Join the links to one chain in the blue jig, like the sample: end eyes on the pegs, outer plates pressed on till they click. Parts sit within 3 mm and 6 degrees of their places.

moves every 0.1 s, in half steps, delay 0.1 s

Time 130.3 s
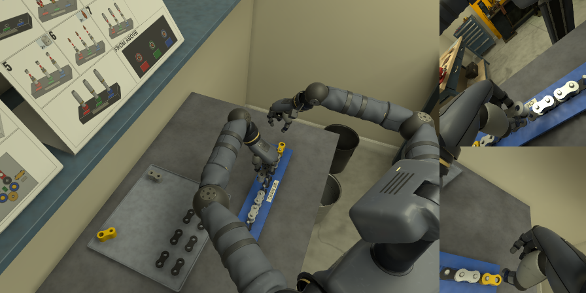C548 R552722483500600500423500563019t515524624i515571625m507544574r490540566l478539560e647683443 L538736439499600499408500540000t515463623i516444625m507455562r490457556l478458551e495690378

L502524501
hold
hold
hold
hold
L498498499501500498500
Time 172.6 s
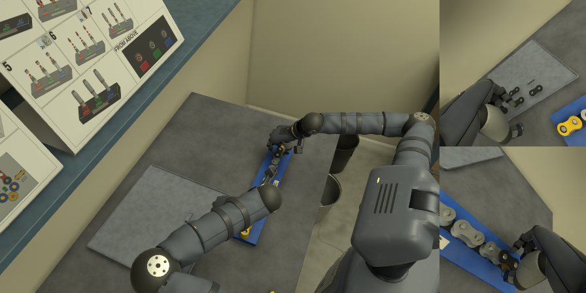C548 R556749476510599513408504540019t515524624i515570625m506544570r490541561l478539556e650686445 L505722385500600500592500460019t515477624i516430625m506457574r490460566l478461560e469664321

R486442485499500502500m500500502 L429500475500502500500
R465428464497500501500m500500502r500500502l500500501 L402500467e466504407
R446424446497500501500m500500502 L382500460e467506389
R437428436496500502500m500500502 L373500460e473512386
R431438431496502502500m500500502e438486527 L375502461502502501500e485514397
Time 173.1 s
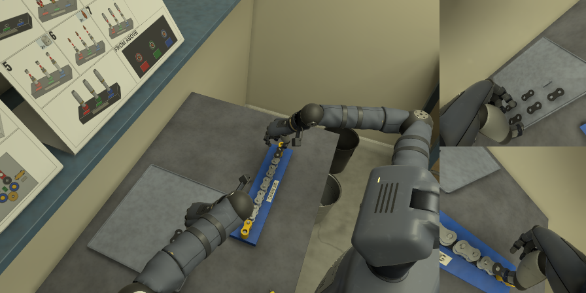C548 R549734469509599512408504540019t515524624i515570625m506544573r490540566l479539560e647685447 L484722378500600500591500459019t515477624i516430625m506457574r490460566l478461560e461665301

R425452425496502502500 L383500463
R421468420496500502500 L402500467
R419486417495500504500 L426500476
R418496418495502504500 L455500486
R418500418495502504500e395494511 L482498495
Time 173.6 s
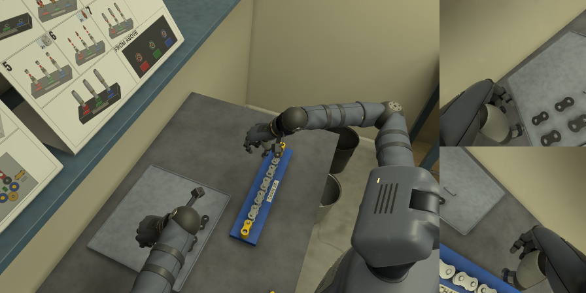C548 R529722448506599508409503541018t515524624i515570625m506544574r490540566l479539560e626682454 L455722369500600500591500458019t515477624i516430625m506457574r490460566l478461560e459669279

R419500417495500504500e391494505
R417504416495500504500e389500496
R419516417495502504500e395502491
R421530420495502504500
R425546425495500504500
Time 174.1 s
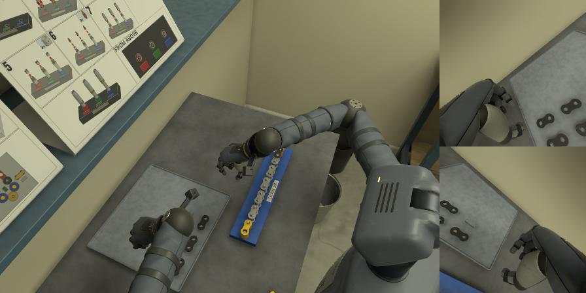C548 R506724425503600503409502542018t515524624i515570625m506544574r490540566l479539560e597682455 L453722368500600500591500458019t515477624i516430625m506457574r490460566l478461560e459670278

R433564432495500504500
R442574439
R449576448498500503500
R464570463
R482556483e482526487
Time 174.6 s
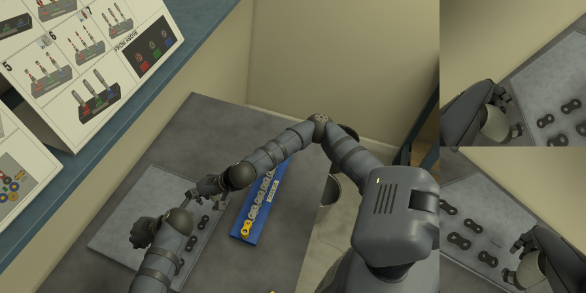C548 R488741408501600500409501542018t515524624i515570625m506544574r490540566l479539560e575692447 L453722368500600501591500458019t515477624i516430625m506457574r490460566l478461560e459670278

R496536495
R501516498
R503504499499500502500
R500498500
L500500500
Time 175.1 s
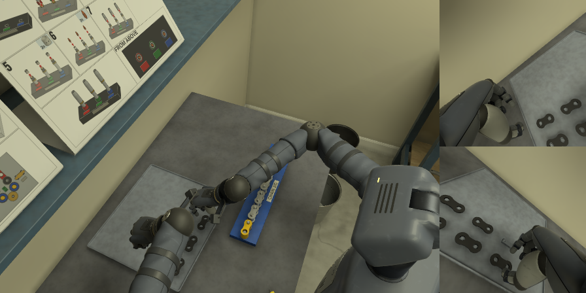C548 R486749405500600500409500542018t515524624i515570625m506544574r490540566l479539560e572696445 L453722368500600500591500458019t515477624i516430625m506457574r490460566l478461560e459670278

R500506500
R499518497
R499528497
R499530497
R500526500
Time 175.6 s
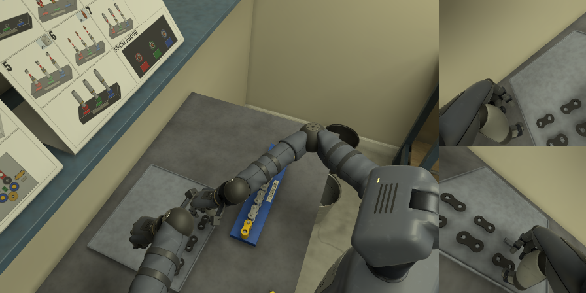C548 R486753405500600499409500542018t515524624i515570625m506544574r490540566l479539560e572698445 L453722368500600501591500458019t515477624i516430625m506457574r490460566l478461560e459670278

R500518500
R502512501
hold
R500500500
hold
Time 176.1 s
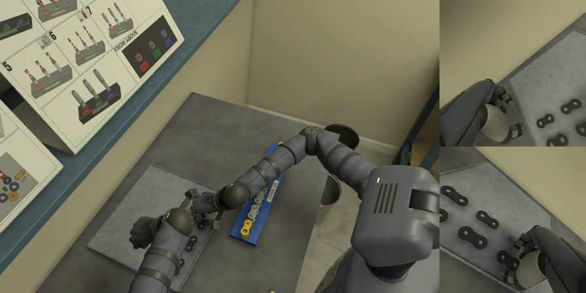C548 R486757405500600499409500542018t515524624i515570625m506544574r490540566l479539560e572701445 L453722368500600501591500458019t515477624i516430625m506457574r490460566l478461560e459670278

hold
Rt500505500i500496500
hold
Ri500496500
Rt500504500i500496500
Rt500504500i500496500
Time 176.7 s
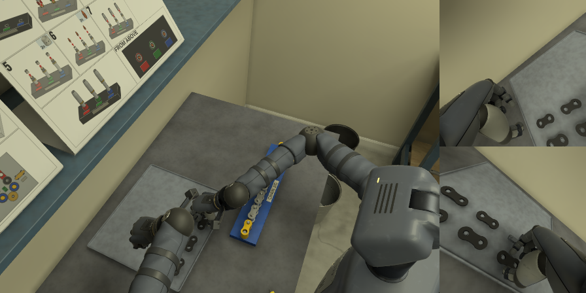C548 R486757405500600499409500542012t515528624i516566625m506544574r490540566l479539560e572701444 L453722368500600501591500458019t515477624i516430625m506457574r490460566l478461560e459670278

Ri500496500
Rt500499500i500496500
Rt500503499i500497499r500500499
Rt501508498i501493498m500500497r500500497l500501498
Rt501511497i501492497l501500497
R500490500m500500497r500500497l501501497
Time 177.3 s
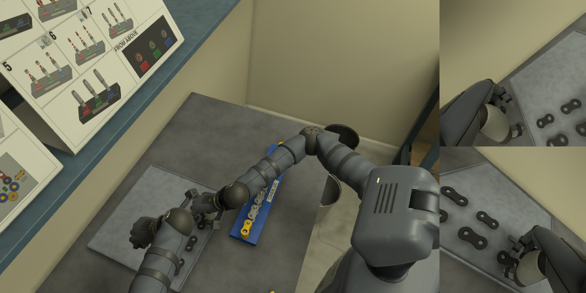C548 R486757405500600499409500542008t515530624i516563625m506544574r490540565l478539559e572701444 L453722368500600501591500458019t515477624i516430625m506457574r490460566l478461560e459670278

R500470500i501491497m500500497r500500497l501501497
R507446504i501492498m500500497r500500497e504466509
R518426513m500500497r500500497l500500498e516454516
R532414525i500498500m500500497r500500497l500500498e532454521
R543416534t499494503i499505503m500500506r500500506l500499505e546456524
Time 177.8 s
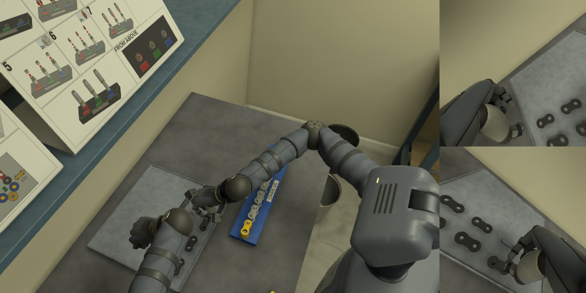C548 R487746406500600500409500542000t516540622i517555623m506544568r490540560l479540555e574694446 L453722368500600501591500458019t515477624i516430625m506457574r490460566l478461560e459670278

R530448524t499496503i499503503
R511482509t499499502i500500502
Rt500504500i501495500
Rt500505500i501493499
Rt500505500
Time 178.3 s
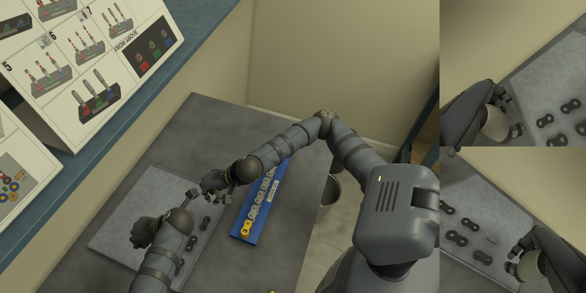C548 R493735411500600499409500542000t515537624i516556626m506544574r490540566l479539560e581688450 L453722368500600500591500458019t515477624i516430625m506457574r490460566l478461560e459669278

Rt500504500
R500498500t500504498i501495498m500500499r500500499
R498490496t500505498i501494498m500500497r500500498l500500498
R493496492r500500497l500500497
R489532487m500500497r500500497
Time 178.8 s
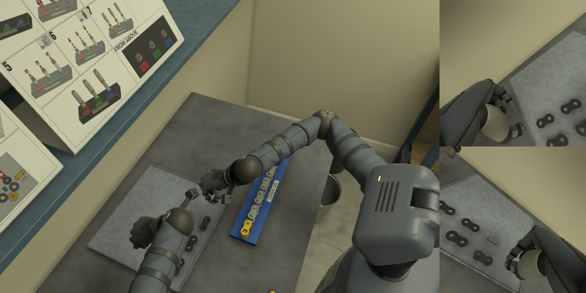C548 R493734410500600499409500542000t515540624i517552625m506544573r490540565l479539559e580688450 L453722368500600500591500458019t515477624i516430625m506457574r490460566l478461560e459669278

R487562486m500500497l500501498
R492562491r500501498l500501498
R498542496
R501520498t501504499i501496499m500500499
R500504500
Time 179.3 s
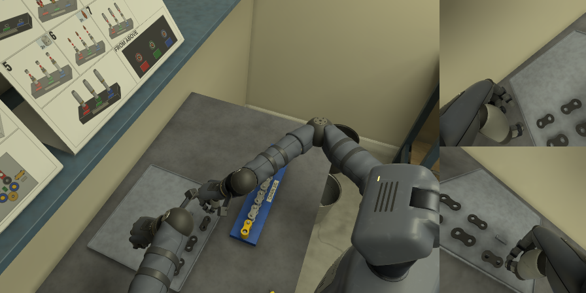C548 R491746408500600499409500542000t515540624i517552625m506544569r490541561l478540555e577695448 L453722368500600500591500458019t515477624i516430625m506457574r490460566l478461560e459669278

Rt500504499
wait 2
Rt500504498
R502500501
hold
R502500501t500503499
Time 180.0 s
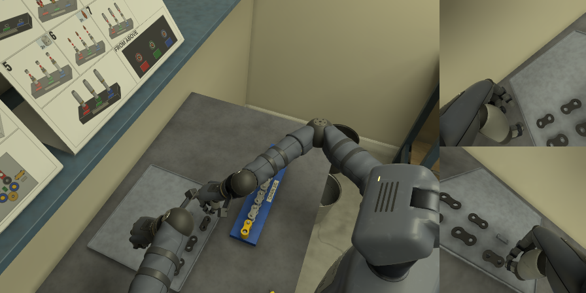C548 R491746408500600499409500542000t515540624i517552626m506544568r490541561l478540555e577695448 L453722368500600501591500458019t515477624i516430625m506457574r490460566l478461560e459669278

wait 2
Rt500502499i500498499
Rt504504499i499504501m500499502
Rt528516493i498535503m499499520r500497507l501500502
Rt543530482i500566492m497529552r498509541l500499519
Rt540541468i510578472m497584547r493555558l492522545
Rt517544460i509553472m498603511r492600529l481566538
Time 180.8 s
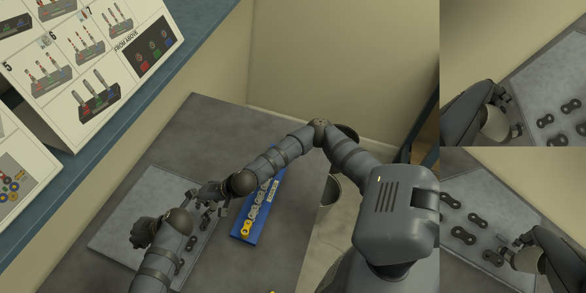C548 R491746408500600499409500542004t552561613i516603625m504557612r489541591l479538569e578695448 L453722368500600501591500458019t515477624i516430625m506457574r490460566l478461560e459669278

Rt499534467i509528478m501571484r494590493l479578509
Rt495519480i504512488r499547477l488551489
Rt494508494i500497503m501502498l499518489
Rt497493506i492470523m499469515r501489508l502501499
Rt492476514i490438529m500424510r503440520l505473512
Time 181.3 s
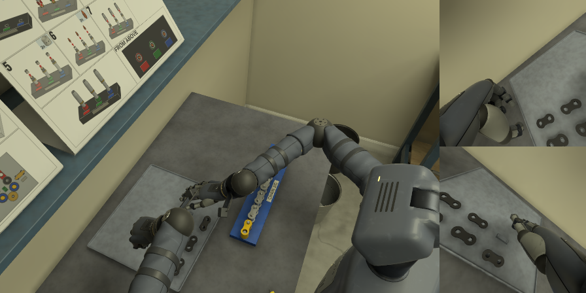C548 R491746408500600499409500542024t559602574i525638603m504644611r483642600l460617592e578695448 L453722368500600501591500458019t515477624i516430625m506457574r490460566l478461560e459669278

Rt482462512i494421517m502408471r506406492l513434502
Rt470455500i499439503m502437451r506420458l516430472
Rt474466494m502477461r505463453l509456459
Rt483480494l506489470
Rt492492497m500499495r500499492l503500488
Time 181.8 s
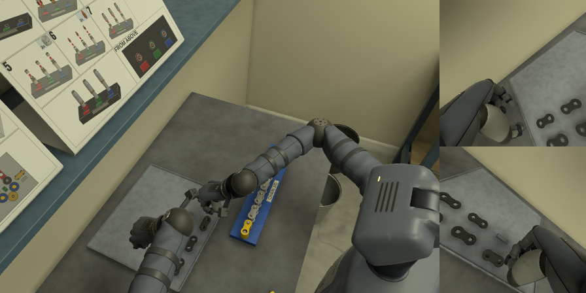C548 R491746408500600499409500542000t528549584i517552626m506544577r490540574l476538567e578695448 L453722368500600501591500458019t515477624i516430625m506457574r490460566l478461560e459669278

Rt498498498i500497499r500500494l501500495
R500510500t498499498l501500498
R499524497503500499500
R499530497e495506497
R498528499
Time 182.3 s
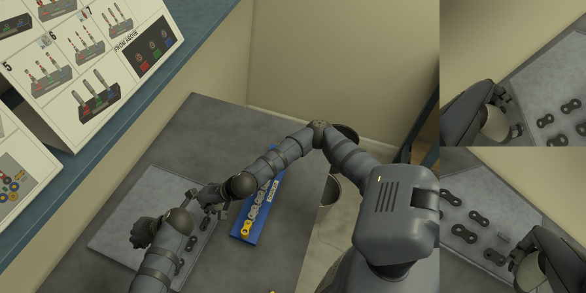C548 R491750408500600500409500542000t521544580i517548625m506543574r490540566l478539560e577696448 L453722368500600501591500458019t515477624i516430625m506457574r490460566l478461560e459669278

R498522499
R501518498
R502510501
hold
hold
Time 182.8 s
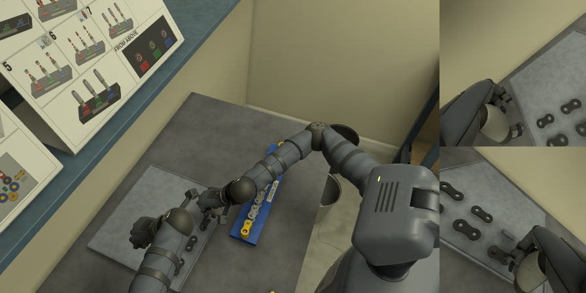C548 R491754408500600501409500542000t521544580i517548625m506543574r490540566l478539560e577698447 L453722368500600501591500458019t515477624i516430625m506457574r490460566l478461560e459669278

hold
R500502500
R500504500
R501508498
R501510498
R500510500
R499508502i500499500
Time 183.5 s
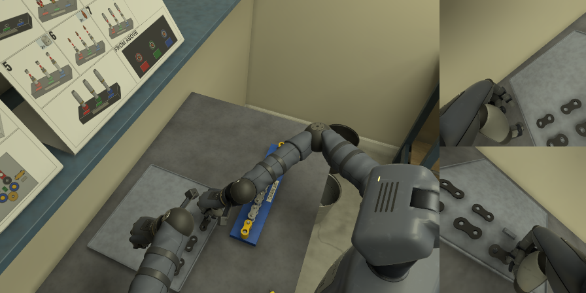C548 R491756408500600501409500542000t521544580i517548625m506543574r490540566l478539560e577699447 L453722368500600501591500458019t515477624i516430625m506457574r490460566l478461560e459669278

R500510500
R500498500i500502501
hold
hold
hold
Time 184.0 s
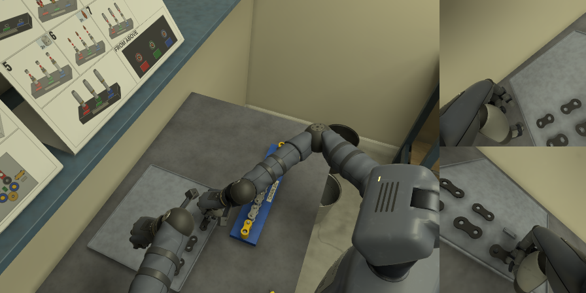C548 R491756408500600501409500542000t521544580i518547624m506543574r490540566l478539560e577700447 L453722368500600501591500458019t515477624i516430625m506457574r490460566l478461560e459669278

hold
Ri499502501
R499502502
R501504505
R504504509
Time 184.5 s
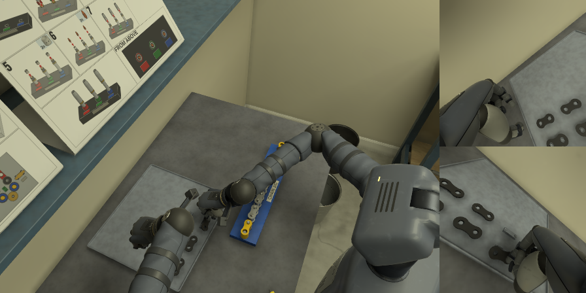C548 R491756408500600501409500542000t521544580i517547624m506543574r490540566l478539560e577700447 L453722368500600501591500458019t515477624i516430625m506457574r490460566l478461560e459669278

R503504511
R503504511
R505504512i499503501
R505504512i499504501
R505504512
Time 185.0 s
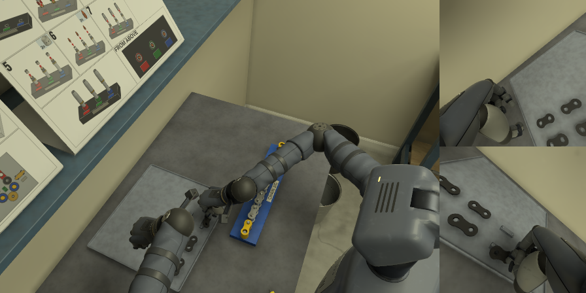C548 R491757410500600501409500542000t521544580i517547624m506543574r490540566l478539560e579700448 L453722368500600501591500458019t515477624i516430625m506457574r490460566l478461560e459669278

R504506514
R505504512i499505501
R505504512
R505504512
R505504515
